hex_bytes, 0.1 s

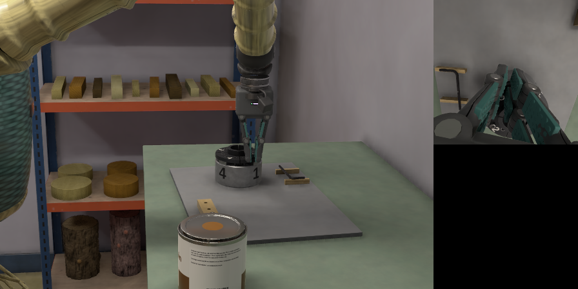R 89 421 1361, 1 100 0, -100 1 1, 8. Base. Camera 517, 0 29 96, 100 -2 0

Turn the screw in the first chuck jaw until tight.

8017F780C7FB7F47DECB2800800800
